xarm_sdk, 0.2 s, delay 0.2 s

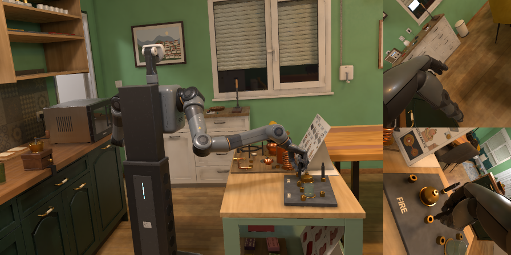R 43 -745 888, -18 -13 -97, 60 -80 0, 8, tips 16 35 123, 25 60 125, 6 59 125, -13 42 56. L 520 345 1056, 0 0 -100, -100 9 0, 96, tips 17 13 122, 29 -106 123, 6 -107 125, -18 -107 121. Base. Camera -1669 -895 1464, 91 37 -20, 36 -93 -8
right.set_servo_cartesian([42.8, -745.4, 888.5, -179.9, 12.9, 36.9])
right.set_gripper_position(68)
right.move_thumb(16.2, 35.0, 123.4)
right.move_index(24.6, 59.5, 124.9)
right.move_middle(5.6, 58.9, 124.6)
right.move_ring(-13.5, 42.2, 56.4)
left.set_servo_cartesian([520.3, 345.4, 1055.8, -179.7, -0.1, -95.2])
left.set_gripper_position(850)
left.move_thumb(16.9, 12.6, 122.0)
left.move_index(29.1, -106.0, 123.5)
left.move_middle(5.6, -106.9, 124.6)
left.move_ring(-18.0, -107.0, 121.0)
base.move(0.0, 0.0, 0.0)

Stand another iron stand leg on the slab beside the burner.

right.set_servo_cartesian([41.7, -742.5, 889.4, -180.8, 11.7, 36.3])
right.set_gripper_position(0)
right.move_thumb(17.3, 45.1, 120.4)
right.move_index(24.1, 53.1, 122.8)
right.move_middle(5.6, 54.4, 122.7)
right.move_ring(-13.4, 42.2, 56.3)
left.set_servo_cartesian([520.1, 345.9, 1055.8, -179.7, -0.1, -95.2])
